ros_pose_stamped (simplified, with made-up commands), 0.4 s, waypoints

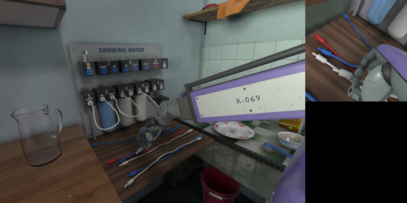R 614 76 52, -9 22 -97, 99 11 -7, 0, tips 18 38 104, 20 53 103, 7 33 70, -8 29 64, -17 31 56. Base. Camera 128 370 462, 77 -56 -31, -60 -80 -3
pose: {position: {x: 0.6143, y: 0.0764, z: 0.0522}, orientation: {x: -0.666, y: -0.736, z: -0.051, w: 0.110}}
gripper: {position: 0.0000}
thumb: {thumb_x: 0.0176, thumb_y: 0.0385, thumb_z: 0.1040}
index: {index_x: 0.0199, index_y: 0.0528, index_z: 0.1030}
middle: {middle_x: 0.0066, middle_y: 0.0326, middle_z: 0.0698}
ring: {ring_x: -0.0077, ring_y: 0.0288, ring_z: 0.0643}
little: {little_x: -0.0167, little_y: 0.0309, little_z: 0.0563}
base: {forward: 0.0000, left: 0.0000, turn_left: 0.000}

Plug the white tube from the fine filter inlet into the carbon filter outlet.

pose: {position: {x: 0.6281, y: 0.0364, z: 0.0918}, orientation: {x: -0.739, y: -0.653, z: -0.027, w: 0.163}}
thumb: {thumb_x: 0.0187, thumb_y: 0.0499, thumb_z: 0.0967}
index: {index_x: 0.0218, index_y: 0.0426, index_z: 0.0945}
middle: {middle_x: 0.0066, middle_y: 0.0319, middle_z: 0.0698}
ring: {ring_x: -0.0080, ring_y: 0.0282, ring_z: 0.0632}
little: {little_x: -0.0167, little_y: 0.0310, little_z: 0.0575}
